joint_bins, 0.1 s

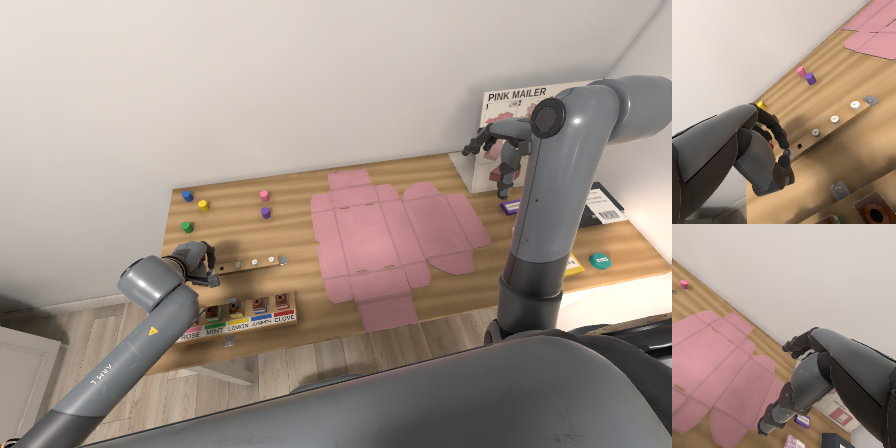R joints 6 15 24 138 25 -111 -3, 437 -382 320, 0 0 -100, 100 0 0, 96, tips 17 -13 122, 29 106 123, 6 107 125, -18 107 121. L joints -7 47 -34 121 5 -58 50, 462 226 82, 0 1 -100, -100 3 0, 2, tips 17 -31 108, 25 -55 110, 6 -44 65, -13 -41 57. Torso joints 770. Base. Camera 121 -15 712, 54 -12 -83, -21 -98 0

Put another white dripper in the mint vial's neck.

128 128 128 127 128 128 128 255 128 128 128 128 128 128 128 128 128 128 128 128 110 132 131 140 119 131 131 0 128 128 128 128 128 128 128 127 128 128 127 127 128 128 128 128
